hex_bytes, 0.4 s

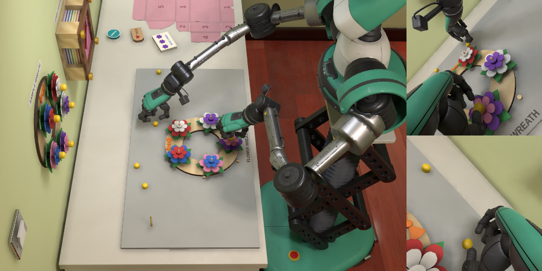R -136 1460 1278, 0 100 -1, -96 0 -27, 16, tips 18 25 106, 17 69 107, 6 44 74, -10 40 66, -22 39 59. L 129 1421 1180, 0 100 0, 97 0 -24, 10, tips 18 -29 106, 18 -64 109, 7 -44 70, -10 -40 62, -21 -39 56. Base. Camera 1491, 2 77 64, 100 -2 0

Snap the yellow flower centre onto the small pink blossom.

800800800800800800D6C800800800800800800800800800800800800800800800800800800800800800ED48017E68027FF8237F67F380282A8008008257FE801811800800800
